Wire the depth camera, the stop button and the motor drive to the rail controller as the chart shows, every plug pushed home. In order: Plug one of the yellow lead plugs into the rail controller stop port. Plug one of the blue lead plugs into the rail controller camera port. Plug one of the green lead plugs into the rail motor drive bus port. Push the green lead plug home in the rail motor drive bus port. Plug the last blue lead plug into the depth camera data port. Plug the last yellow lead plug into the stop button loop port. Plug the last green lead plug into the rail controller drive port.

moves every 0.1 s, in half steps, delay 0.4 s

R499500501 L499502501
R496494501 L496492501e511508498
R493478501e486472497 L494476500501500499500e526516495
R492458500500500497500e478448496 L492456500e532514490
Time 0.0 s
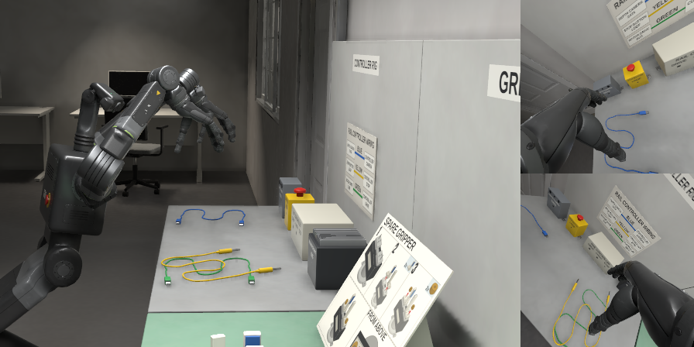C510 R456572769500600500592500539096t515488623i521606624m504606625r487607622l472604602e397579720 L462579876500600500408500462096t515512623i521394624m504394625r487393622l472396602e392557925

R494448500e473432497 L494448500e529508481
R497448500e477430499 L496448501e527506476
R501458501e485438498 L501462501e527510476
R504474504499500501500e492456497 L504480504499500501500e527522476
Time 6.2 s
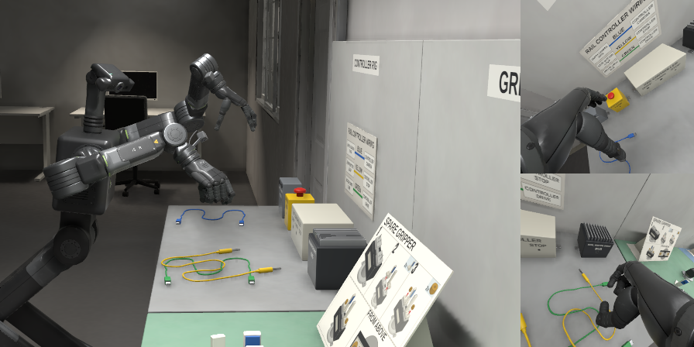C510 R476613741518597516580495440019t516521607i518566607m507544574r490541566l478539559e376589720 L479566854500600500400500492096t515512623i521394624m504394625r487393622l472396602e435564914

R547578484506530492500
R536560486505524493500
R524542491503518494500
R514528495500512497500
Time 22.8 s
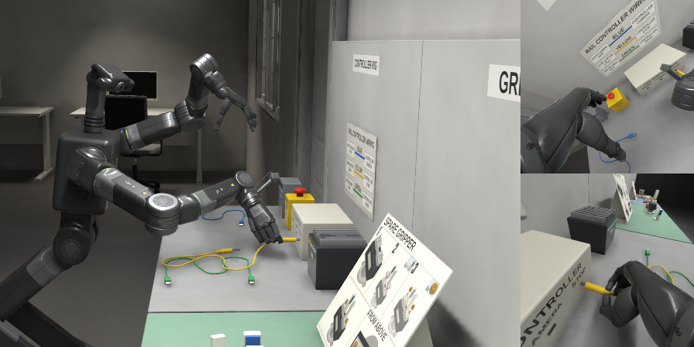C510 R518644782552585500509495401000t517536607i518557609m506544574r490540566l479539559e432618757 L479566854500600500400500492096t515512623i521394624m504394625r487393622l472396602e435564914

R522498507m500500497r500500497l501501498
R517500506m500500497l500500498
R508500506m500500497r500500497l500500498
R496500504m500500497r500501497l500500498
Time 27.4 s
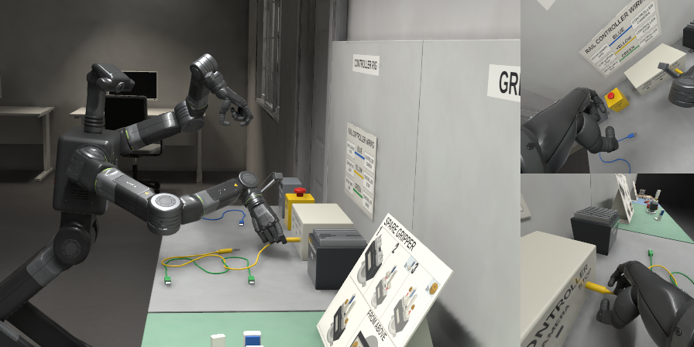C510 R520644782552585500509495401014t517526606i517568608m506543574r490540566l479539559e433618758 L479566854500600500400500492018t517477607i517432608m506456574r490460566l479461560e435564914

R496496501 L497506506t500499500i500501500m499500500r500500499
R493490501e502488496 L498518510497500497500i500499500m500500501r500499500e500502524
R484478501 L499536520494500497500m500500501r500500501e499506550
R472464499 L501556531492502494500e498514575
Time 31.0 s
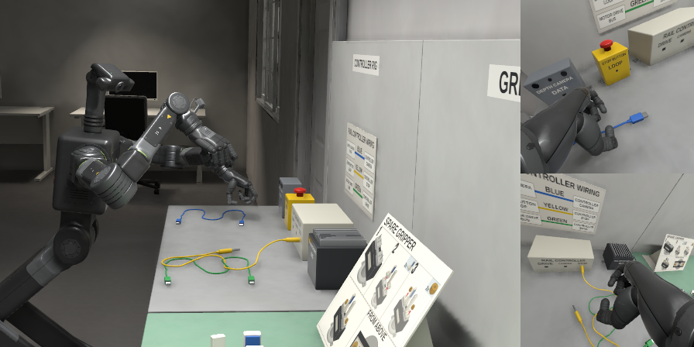C510 R472588776518595524588495453014t517526606i517568608m506543575r490540566l479539560e403593728 L485641889505593464400505499015t517474607i517432608m506456575r490460566l479461559e413611972

L498528453
L497536438500504500500
L497546438500504500500
L498544453
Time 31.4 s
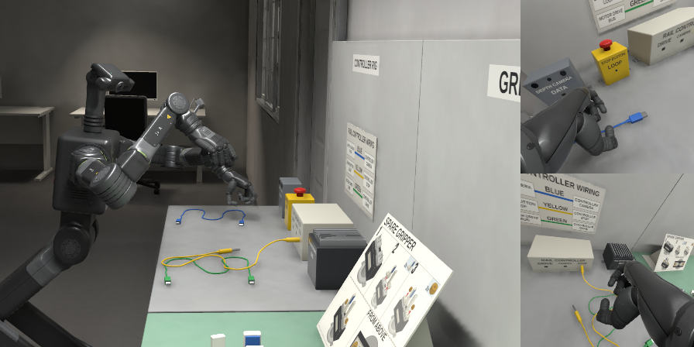C510 R472588776518595524588495453014t517526606i517568608m506543575r490540566l479539560e403593728 L485642888505593464400505499015t517474607i517432608m506456575r490460566l479461559e414612970

L497542473
L498536489500500500500
L499526499
L499516501
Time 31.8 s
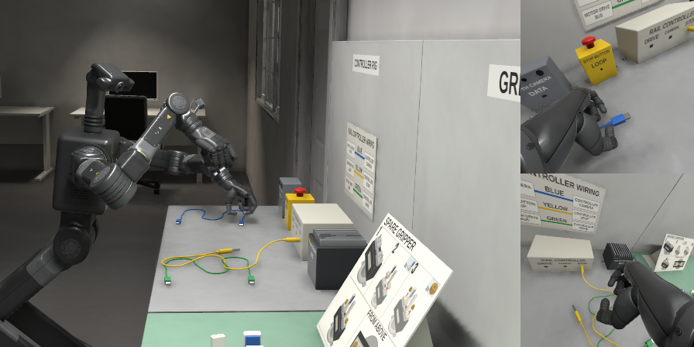C510 R472588776518595524588495453014t517526606i517568608m506543575r490540566l479539560e403593728 L485649877504593464400505502015t517474607i517432608m506456575r490460566l479461559e419617963

hold
hold
Lt501500500
hold
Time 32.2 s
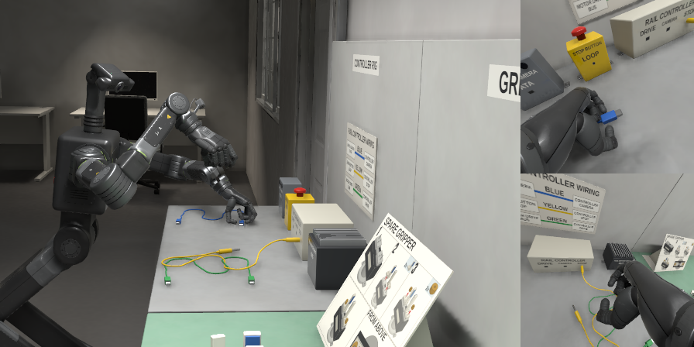C510 R472588776518595524588495453014t517526606i517568608m506543575r490540566l479539560e403593728 L485654875504593464400505502015t517474607i517432608m506456575r490460566l479461559e419620962

hold
Lt500495500i500505500
hold
Li501505500
Li501505500
Li501505500
Lt500498501i501505500
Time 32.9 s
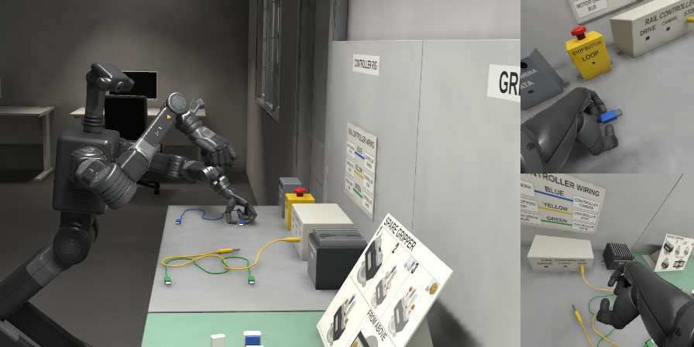C510 R472588776518595524588495453014t517526606i517568608m506543575r490540566l479539560e403593728 L485655875504593464400505502010t518471606i518436608m506456575r490460566l479461559e419620962

Lt500501500i500501499
Lt500499499i500502498m500500499r500500499
Lt500496498i500504497m500500497r500500497l500500497
Lt500495498i501505497
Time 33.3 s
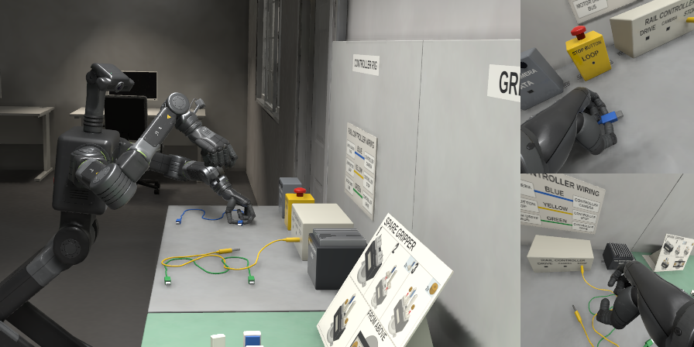C510 R472588776518595524588495453014t517526606i517568608m506543575r490540566l479539560e403593728 L485655875504593464400505502005t518469606i519440608m506456575r490460566l479461559e419620962

Lt500495499i501506498m500500497r500500497l501500497
Lt500497499i501505498m500500497r500500497l501499498
Lt499499500i500504499m500500497r500500497l501499498
Lm500500497r500500497l500500498
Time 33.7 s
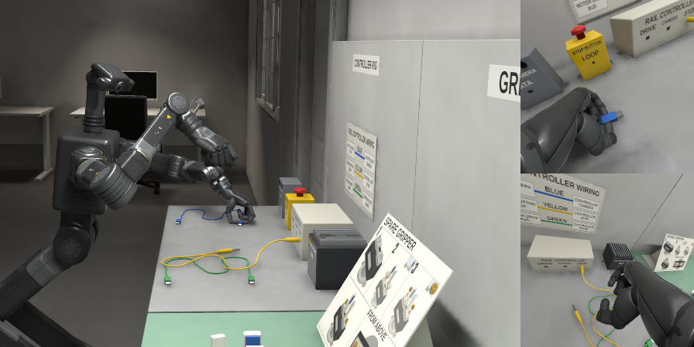C510 R472588776518595524588495453014t517526606i517568608m506543575r490540566l479539560e403593728 L485655875504593464400504502004t518468606i518440607m506456572r490460564l479461557e419620962

Lm500500497r500499498l500499498
Lt500497498i501505497
L499496501t500494497i502508496m500499498r500499499
L499486501t500490495i502512494m500499498r500499498l500500499
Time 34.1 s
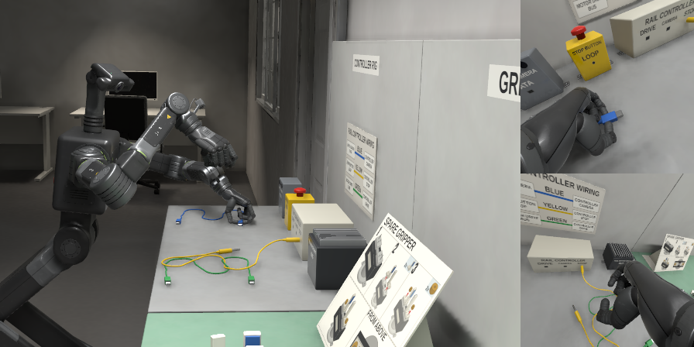C510 R472588776518595524588495453014t517526606i517568608m506543575r490540566l479539560e403593728 L485655875504593464400505502004t518467606i518440608m506456569r490460561l479460554e419620962

L498466504t500494497i501509496m500499497e505476506
L497450511500498500500t500496497i501507496r499499498l500499498e507468510
L493434531500492500500e499462520
L489428548500484500500m500500499r500499498e489462529
